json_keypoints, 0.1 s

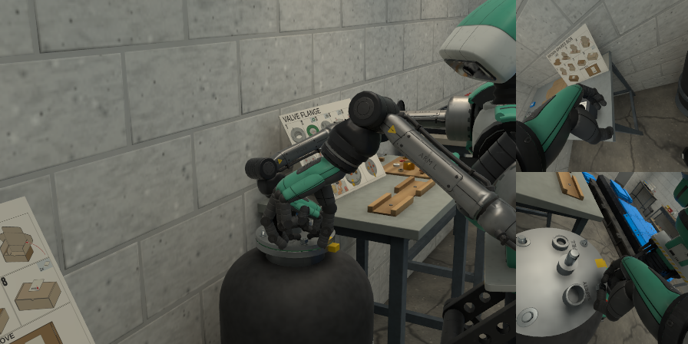R 473 -83 31, 1 -3 -100, -85 -53 1, 6, tips 17 32 106, 18 61 109, 6 45 63, -10 42 56, -22 42 51. L 339 399 231, 0 -1 -100, -99 -17 1, 44, tips 15 -17 125, 24 -76 125, 6 -77 125, -10 -40 66, -22 -39 60. Base. Camera 99 1230 567, 34 -91 -26, -94 -34 -3
{"right": {"points": [471.6, -79.2, 150.9, 483.9, -75.6, 30.9, 461.6, -89.7, 31.1], "thumb": [16.6, 31.6, 106.1], "index": [17.9, 61.3, 108.6], "middle": [6.2, 44.7, 62.9], "ring": [-9.8, 42.3, 56.3], "little": [-22.1, 42.1, 51.2]}, "left": {"points": [339.7, 400.0, 351.3, 307.5, 393.7, 231.5, 370.8, 404.6, 231.2], "thumb": [15.1, -17.2, 124.5], "index": [23.8, -76.1, 125.4], "middle": [6.4, -76.7, 125.4], "ring": [-9.6, -40.4, 66.4], "little": [-21.7, -39.5, 59.6]}, "base": [0.0, 0.0, 0.000]}

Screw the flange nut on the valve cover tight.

{"right": {"points": [469.9, -80.2, 153.6, 481.0, -70.6, 33.5, 463.5, -95.4, 33.8], "thumb": [16.6, 28.6, 106.1], "index": [17.9, 63.4, 108.6], "middle": [6.3, 44.8, 62.8], "ring": [-9.9, 42.5, 56.2], "little": [-21.8, 42.1, 51.1]}, "left": {"points": [339.6, 400.2, 351.3, 307.5, 393.8, 231.5, 370.7, 404.7, 231.1], "thumb": [15.1, -17.3, 124.5], "ring": [-9.6, -40.4, 66.5], "little": [-21.3, -39.5, 58.9]}}
